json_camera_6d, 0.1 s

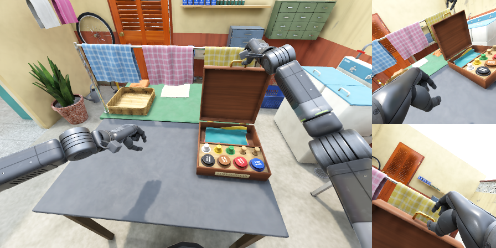R 262 -297 650, -11 5 99, 7 -100 5, 12, tips 15 27 124, 15 66 125, 6 43 74, -10 40 66, -21 39 59. L -176 79 574, 34 57 75, -30 82 -49, 10, tips 15 -29 124, 15 -64 125, 6 -43 74, -10 -40 66, -21 -39 59. Base. Head 5 42. Camera 1474, 0 -74 -67
{"right": {"position": [0.262, -0.297, 0.650], "rotation": [-0.992, -0.078, -0.101, 0.073, -0.996, 0.055], "gripper": 0.012, "thumb": [0.015, 0.027, 0.124], "index": [0.015, 0.066, 0.125], "middle": [0.006, 0.043, 0.074], "ring": [-0.010, 0.040, 0.066], "little": [-0.021, 0.039, 0.059]}, "left": {"position": [-0.176, 0.079, 0.574], "rotation": [0.890, 0.057, -0.451, -0.301, 0.819, -0.489], "gripper": 0.010, "thumb": [0.015, -0.029, 0.124], "index": [0.015, -0.064, 0.125], "middle": [0.006, -0.043, 0.074], "ring": [-0.010, -0.040, 0.066], "little": [-0.021, -0.039, 0.059]}, "base": [0.000, 0.000, 0.000], "head": [0.086, 0.735]}

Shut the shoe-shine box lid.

{"right": {"position": [0.260, -0.304, 0.651], "rotation": [-0.992, -0.078, -0.103, 0.074, -0.996, 0.041], "gripper": 0.012, "thumb": [0.015, 0.027, 0.124], "index": [0.015, 0.067, 0.125], "middle": [0.007, 0.043, 0.074], "ring": [-0.010, 0.041, 0.066], "little": [-0.021, 0.039, 0.059]}, "left": {"position": [-0.192, 0.091, 0.569], "rotation": [0.884, 0.063, -0.464, -0.316, 0.811, -0.492], "gripper": 0.010, "thumb": [0.015, -0.029, 0.124], "index": [0.015, -0.064, 0.126], "middle": [0.006, -0.043, 0.074], "ring": [-0.010, -0.040, 0.066], "little": [-0.021, -0.039, 0.059]}, "base": [0.000, 0.000, 0.000], "head": [0.087, 0.735]}
